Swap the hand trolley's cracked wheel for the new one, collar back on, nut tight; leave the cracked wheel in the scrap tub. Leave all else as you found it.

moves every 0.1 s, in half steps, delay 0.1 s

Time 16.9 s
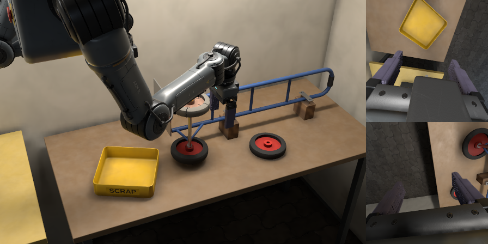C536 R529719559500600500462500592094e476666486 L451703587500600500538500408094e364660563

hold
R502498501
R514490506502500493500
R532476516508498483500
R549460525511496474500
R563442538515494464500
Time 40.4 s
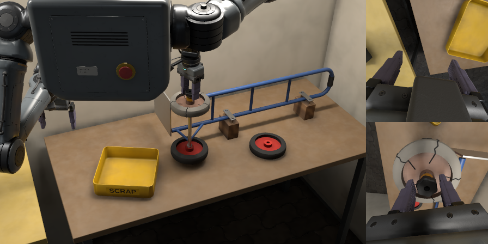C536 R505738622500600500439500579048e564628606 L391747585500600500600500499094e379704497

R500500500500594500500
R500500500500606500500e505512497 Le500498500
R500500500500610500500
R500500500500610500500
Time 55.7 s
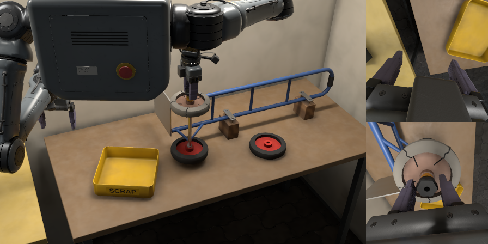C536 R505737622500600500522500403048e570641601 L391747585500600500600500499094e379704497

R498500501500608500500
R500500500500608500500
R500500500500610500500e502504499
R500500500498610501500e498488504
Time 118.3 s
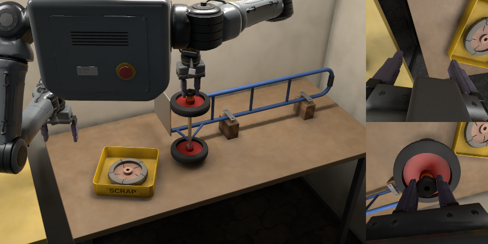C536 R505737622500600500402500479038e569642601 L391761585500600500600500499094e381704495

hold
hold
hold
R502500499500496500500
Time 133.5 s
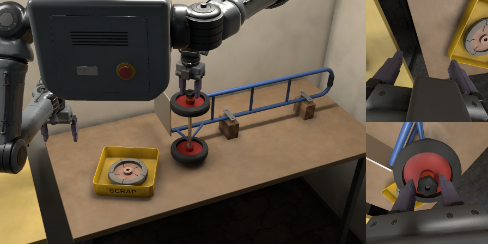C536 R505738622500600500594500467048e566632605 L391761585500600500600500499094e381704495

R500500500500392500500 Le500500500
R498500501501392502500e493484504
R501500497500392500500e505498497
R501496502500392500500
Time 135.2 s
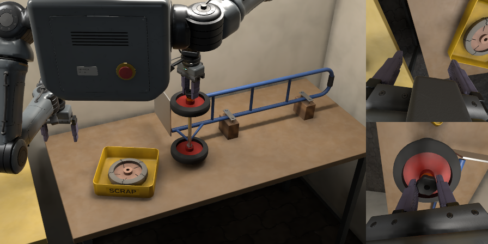C536 R505737622500600500433500574038e564626606 L391761585500600500600500499094e381704495

hold
R498502501500516500500
R498502501500538500500
R498502501500566500500
R498502501500592500500
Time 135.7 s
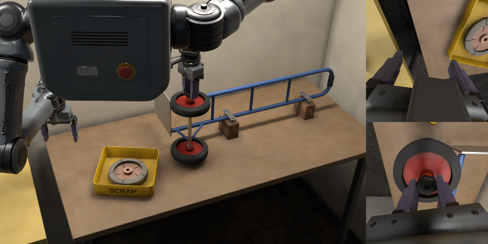C536 R505737622500600500449500586038e564627606 L391761585500600500600500499094e381704495

R498502501500602500500
R498502501500604500500e505512497 Le501500502
R498502501500606500500
R498502501500606500500
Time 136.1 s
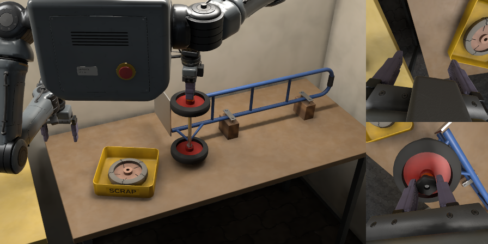C536 R505737622500600500513500599038e566630605 L391761585500600500600500499094e381704495

R497502502500606500500
R497500502500606500500e503512498
R498500501500604500500
R499500503500604500500
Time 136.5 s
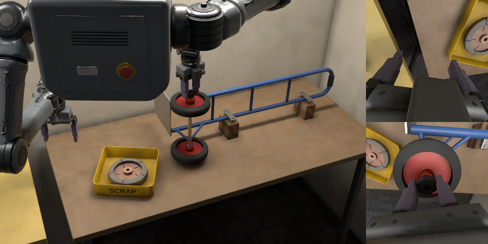C536 R505738622500600500586500551038e567634604 L391761585500600500600500499094e381704495

R499500503500606500500e505508497
R499500503500606500500
R499500503500604500500
R499500503500606500500
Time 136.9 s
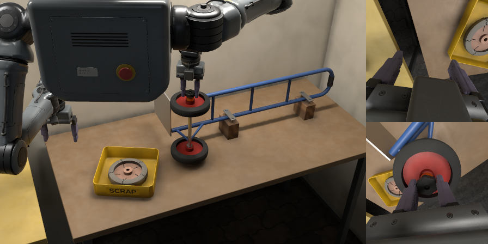C536 R505738622500600500599500484038e568636603 L391761585500600500600500499094e381705495

R499500503500606500500e504512495
R499500503500604500500
R499500503500604500500
R499500503500604500500e501510497
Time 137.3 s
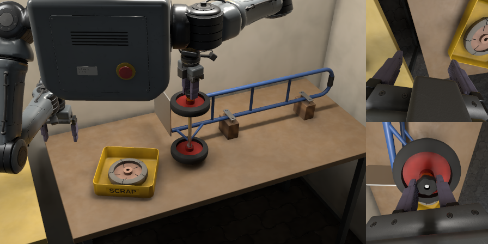C536 R505738622500600500557500418038e568639602 L391761585500600500600500499094e381704495

R499500503500604500500
R499500503500602500500
R499500503500590500500e503504498
R499500503500578500500e496490505
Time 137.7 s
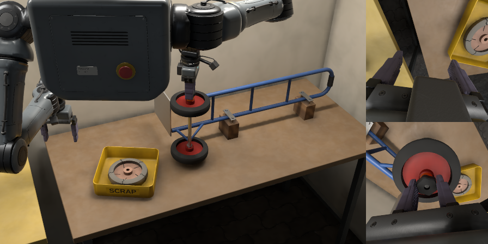C536 R505738622500600500482500402038e569642601 L391761585500600500600500499094e381704495

R500500500500564500500e496486505
R498500501500552500500
R500500500500540500500
R502500499500530500500
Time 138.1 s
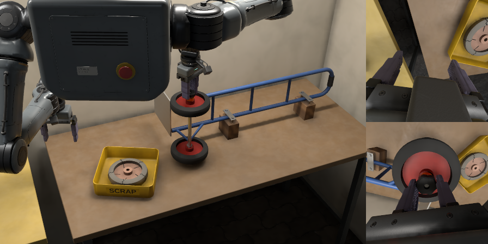C536 R505738622500600500438500422037e569640602 L391761585500600500600500499094e381704495

R503500498500520500500
hold
hold
R502500499499504498513
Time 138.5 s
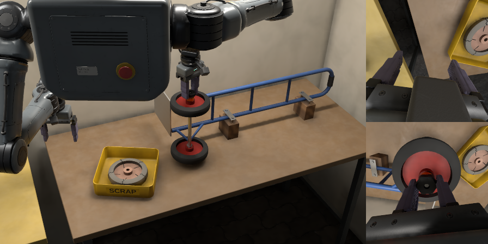C536 R505738622499600501428500430037e569641601 L391761585500600500600500499094e381704495

hold
hold
hold
R500498500500502500540
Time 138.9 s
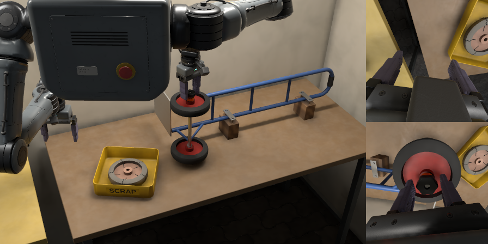C536 R505738622500600500427500431050e569641601 L391761585500600500600500499094e381704495

R500488500500500500540
R500474500500500500530e504478500
R499454498e500452504
R493440497e492434507
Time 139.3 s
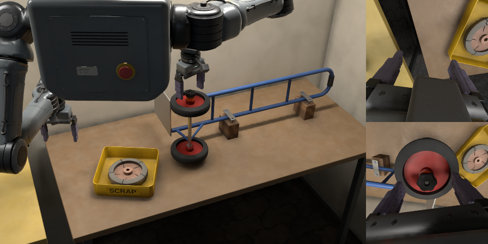C536 R505734622500600500427500431094e569639601 L391761585500600500600500499094e381704495

R475442489e481442516
R452452482e463446529
R432466471e443454541
R421476468e430470546
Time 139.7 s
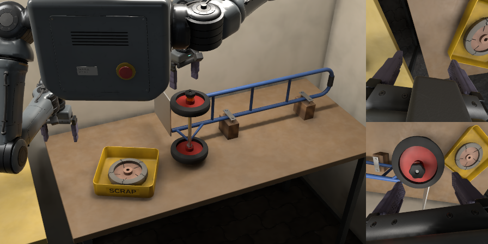C536 R497722619500600500427500432094e565626605 L391761585500600500600500499094e381704495

R420488466e427490546
R425494468
R445498477
R467500487
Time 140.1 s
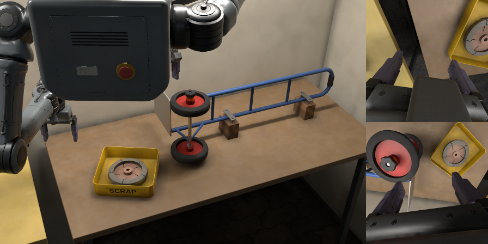C536 R480719612500600500427500431094e549622615 L391761585500600500600500499094e381704495

R484500493
hold
hold
hold
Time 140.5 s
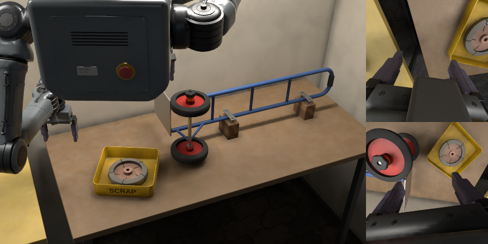C536 R477719611500600500427500432094e544622617 L391761585500600500600500499094e381704495

hold
hold
hold
hold
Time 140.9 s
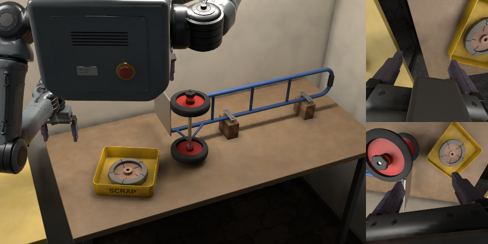C536 R477719611500600500427500431094e545622617 L391761585500600500600500499094e381704495

hold
hold
hold
hold
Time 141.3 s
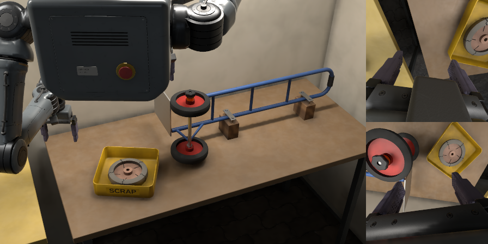C536 R477719611500600500427500431094e545622617 L391761585500600500600500499094e381704495

done
